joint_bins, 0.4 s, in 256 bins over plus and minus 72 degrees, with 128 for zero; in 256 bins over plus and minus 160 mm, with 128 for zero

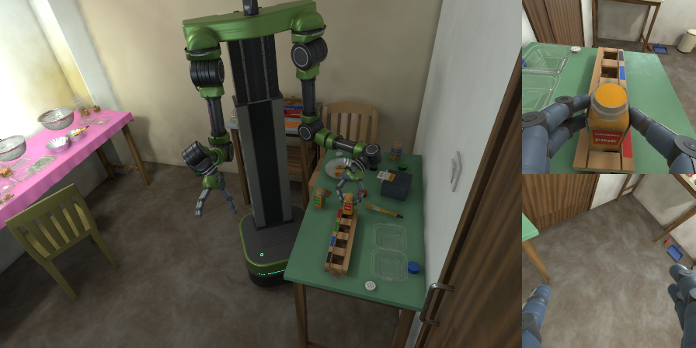R joints 20 0 129 37 -112 51, 524 -299 241, 69 -13 -72, 27 -87 41, 126, tips 0 -75 146, 12 74 147, -12 74 147. L joints 33 -6 100 68 -109 17, 496 245 115, 73 -46 -50, -53 -85 0, 37, tips 0 26 144, 12 -27 147, -12 -27 147. Torso joints 657. Base. Camera 1460 -223 1091, -79 9 -61, 20 97 -11

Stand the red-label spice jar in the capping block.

128 128 128 128 128 128 255 128 128 128 128 128 128 128 128 128 127 128 121 126 131 122 45 128 128 128 128 128 128 128 128 128 128 128 128 128
